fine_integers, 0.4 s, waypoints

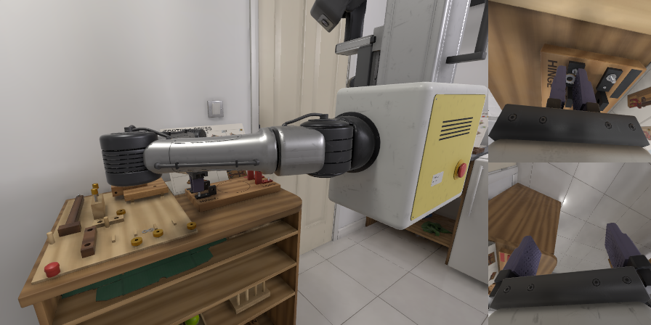R 389 -385 269, 0 0 -100, -82 -57 0, 94. L 474 361 79, -1 0 -100, 100 -1 -1, 14. Base. Camera -252 589 367, 83 -49 -26, -51 -86 -2
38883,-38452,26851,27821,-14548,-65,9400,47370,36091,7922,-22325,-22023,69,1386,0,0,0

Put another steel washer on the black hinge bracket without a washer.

38861,-38351,26890,27912,-14433,-13,9400,48471,35203,7322,-22345,-22048,31,750,7,1,1
